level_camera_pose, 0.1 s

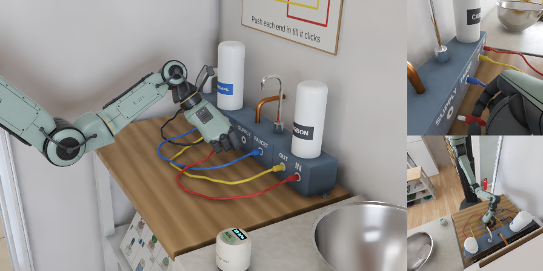R 76 574 1188, 38 84 38, 47 17 -86, 1, tips 23 40 128, 26 67 131, 8 54 75, -14 52 67. Base. Camera 1465, 0 41 91, 100 0 0
R519644547538584538547517414001t500500500i500500500m500500500r500500500 B500500500

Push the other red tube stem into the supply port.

R521644548538584537546517413000t502517492i502485491m500500501r500500499
